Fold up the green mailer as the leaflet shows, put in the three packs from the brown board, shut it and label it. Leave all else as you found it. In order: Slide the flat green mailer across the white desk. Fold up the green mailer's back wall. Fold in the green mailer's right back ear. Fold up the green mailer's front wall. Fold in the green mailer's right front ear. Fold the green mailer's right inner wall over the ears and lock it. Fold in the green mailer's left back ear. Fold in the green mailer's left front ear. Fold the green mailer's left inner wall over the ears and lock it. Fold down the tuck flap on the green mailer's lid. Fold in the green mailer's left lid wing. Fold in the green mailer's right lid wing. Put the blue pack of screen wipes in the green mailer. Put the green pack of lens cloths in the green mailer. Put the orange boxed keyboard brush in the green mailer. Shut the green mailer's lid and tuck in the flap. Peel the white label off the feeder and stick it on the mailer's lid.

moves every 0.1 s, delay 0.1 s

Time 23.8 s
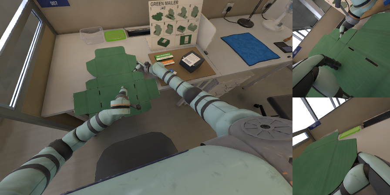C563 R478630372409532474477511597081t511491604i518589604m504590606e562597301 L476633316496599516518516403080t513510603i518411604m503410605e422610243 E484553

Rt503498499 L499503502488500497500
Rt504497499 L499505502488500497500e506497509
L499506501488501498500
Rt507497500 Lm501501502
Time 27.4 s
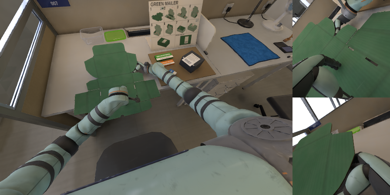C563 R478631372409533475477511597081t512490603i518589604m504590606e562597301 L476633317500600498519498402080t513510603i518411604m504410605e427610247 E484553

Rt504497499
Rt503498499
R500497498t505497499 Lm501505502
R498492490501499499500t504497499 Lm501505503
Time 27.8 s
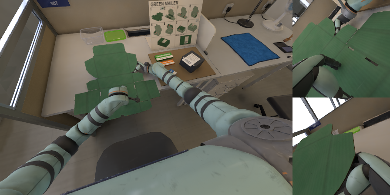C563 R478630372409533475477511597081t511491602i518589604m504590606e562597301 L476633317500600498519498402080t513510603i518411604m504410604e427610247 E484553

R497485481502499499500t504497499
R498481476504498499500t504496499
R501480474507497498500t503495499e531491501 Lm502503502
R504484471508496497500t504494498 Lm502503502
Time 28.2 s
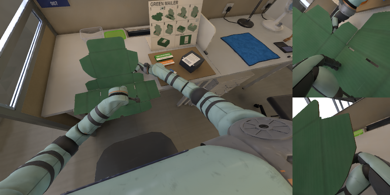C563 R478624364410537476475504597081t511494604i518589604m504590606e574595300 L476632317500600498519498402080t513510603i518411604m503411605e427610247 E484553

R504489470508496497500t502493498 Lm502503502
R504494471508496498500t503492497
R503498475507496499500
R502500485t501491497 Lm502502502
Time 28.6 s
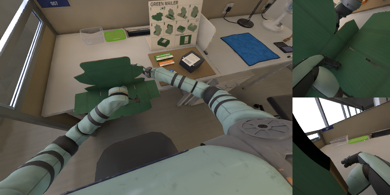C563 R480622354413542476471495596081t513494604i518589604m504590606e583592300 L476632317500600498519498402080t513510603i518411604m504411605e426610247 E484553

R499500496t502490497
R497499510496501501500t500491497
R494500523492503502500t500492497
R493505530490504502500t500494497
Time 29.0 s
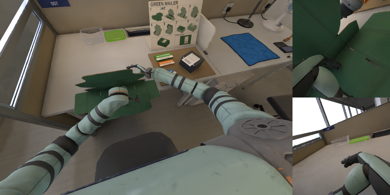C563 R479622355412541475471496596081t516488602i518589604m504590606e583593300 L476632317500600498519498402080t513510603i518411604m504411606e426610247 E484553

R494512531489504502500t500496498 Lm501502501
R497516527491504503500t499498499
R502517520495503502500t500499500
R516513512503502500500t499501501
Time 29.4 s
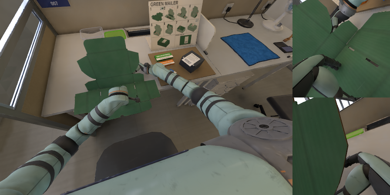C563 R477627367409534474476509597081t516484600i518589604m504590606e570596301 L476632317500600498519498402080t513510603i518411604m504411605e427610247 E484553

R528507507509501500500t501504502
R529504504510500499500t500504502
R522502502508500499500t500503502
R511501501
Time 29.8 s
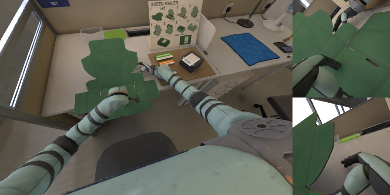C563 R488630370410537479476498597081t516488602i518589604m504590606e570600297 L476633317500600498519498402080t513510603i518411604m503411605e426610247 E484553

R503500501501500500500t498501501
Rt497501500
Rt498501500
Lm501501501
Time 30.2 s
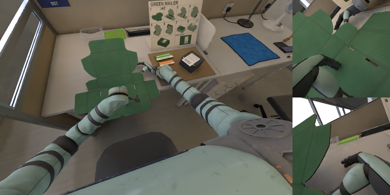C563 R490631371410538480476496597081t513489603i518589604m504590606e571601296 L476633317500600498519498402080t513510603i518411604m503411605e426610247 E484553

hold
R499499500
hold
R499499499
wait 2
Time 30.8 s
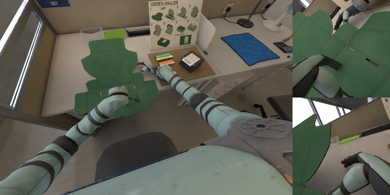C563 R489631370410537480476496597081t513489603i518589604m504590606e571601296 L476633317500600498519498402080t513510603i518411604m503410605e426610247 E484553

hold
Lm501501502
hold
hold
hold
hold
hold
hold
hold
hold
hold
hold
hold
hold
hold
hold
hold
Lm502500501
hold
hold
hold
hold
hold
hold
hold
hold
Lm501500502
hold
hold
Lm501500501
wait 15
Lm501500500
hold
hold
hold
Lm501500502
hold
hold
hold
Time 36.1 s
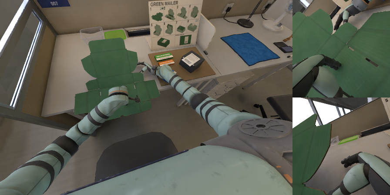C563 R489631371410538480476496597081t513489603i518589604m504590606e571601296 L476633317500600498519498402080t513510603i518411604m503410605e426610247 E484553

hold
hold
hold
hold
hold
Lm502500502
hold
hold
hold
hold
hold
Lm501500501
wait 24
Lm501499500
hold
hold
hold
hold
Lm501500502
hold
hold
hold
hold
hold
hold
hold
hold
hold
hold
hold
hold
hold
Lm502500502
hold
hold
hold
hold
hold
Lm501500501
hold
R502498497497502499500
R508494489491507498500
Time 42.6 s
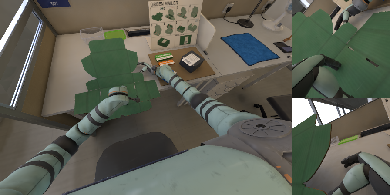C563 R489631370410538480477497597081t513489603i518589604m504590606e573601296 L476632317500600498519498402080t513510603i518411604m504410606e427610247 E484553

R509492483487511497500e547469513
R504493482488510499500e538459522
R500495481489506502500e520481507
R496495482490506502500e506513485
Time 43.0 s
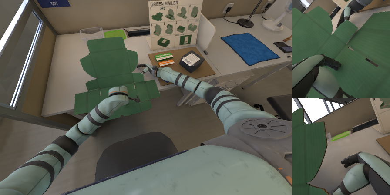C563 R492629365409538486490511599081t511491604i518589604m504590606e586590301 L476632317500600498519498402080t513510603i518411604m503410605e426610247 E484553

R495495485491508501500t502497499e496531472 Lm502499501
R488496487493510503500t503497499
R480498487495509505500
R474501494501505506500t503497499
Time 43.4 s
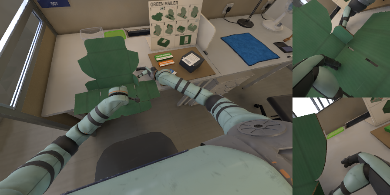C563 R489627358406533491499524597081t511490603i518589604m504590606e586600291 L476633317500600498519498402080t513510603i518411604m503410605e426610247 E484553

R471504501506501506500t503498499
R475506506510499504500 Lm502500501
R482506507512498501500
R491504505508498500500t500502500
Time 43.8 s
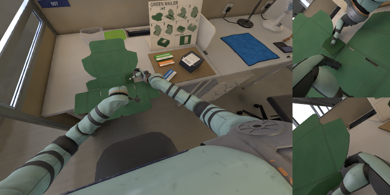C563 R478628358403526496500514599081t515487602i518589604m504590606e574605289 L476633317500600498519498402080t513510603i518411604m504410605e427610248 E484553

R499500501501500500500t499501500
R511496496493502499500t499499499
R522493493487503498500t499498499 L499504499
R530493498489501495500t498498499 L498493499495501498500
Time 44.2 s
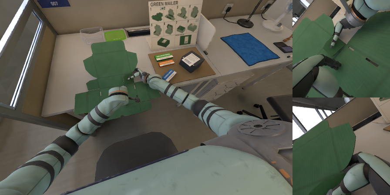C563 R478628358404526496500514599081t515487601i518589604m504590606e575606289 L476633317500600498519498402080t513510603i518411604m504410605e427610247 E484553

R532495505495497493500t498500500 L497481499493500497500m501500501
R525496509501494495500t498503502 L495480499492500496500m499501500e503496509
R517496509505493497500t499504503 L492486498490500495500e494492511
R512496508506493499500e515462529 L489489497489500494500e493492509
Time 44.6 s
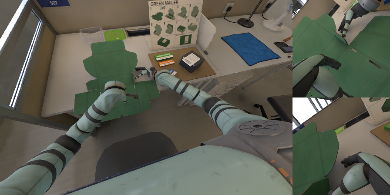C563 R490627359406533491499523597081t513486601i518589604m504590606e587598291 L474627316504599490518490402080t513510603i518411604m505410606e428609248 E484553

R513496511506494499500e510462527 L489490497490500494500m499500499
R516497515506495498500e502490507 L490491498489500494500
R520494516509493498500e492525484 L486491498484499491500e489489512
R525493515512490501500 L478491496477499487500e476480517
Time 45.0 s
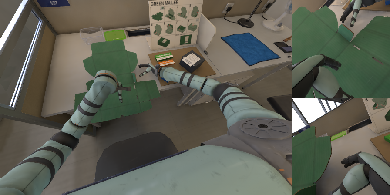C563 R497626365408536486490514599081t513490603i518589604m504590606e591587299 L471623315513596474516472405080t513510603i518411604m504411605e427607251 E484553

R525494500510492502500 L474494496473499485500
R518495477506496501500 L473498496472499484500
R514496456 L479502495477500487500e478481510
R515496442501499500500 L486506496485500491500e486488505
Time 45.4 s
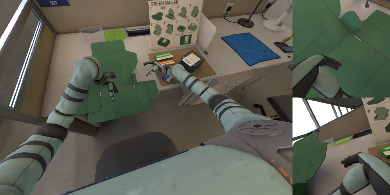C563 R507624364409538481480501598081t513490603i518589604m504590606e593596289 L461621312533575442507437423080t513510603i518411604m503410605e417598257 E484553

R516496432 L492510498492499495500
R516496428 L497512498
R515497426 L499509498
R514497426 L499506498m499496500
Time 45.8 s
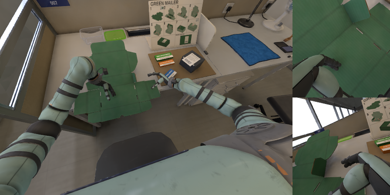C563 R515623337410539481480499598081t513490603i518589604m504590606e612591274 L457624312539562432501426433080t513510603i518411604m504414605e413596258 E484553

R506499427498497503500 Lm499493500
R496502429497495506500 Lm498492499
R485506433497494509500 Lm498490499
R476510438497493511500 Li499497499m498488499
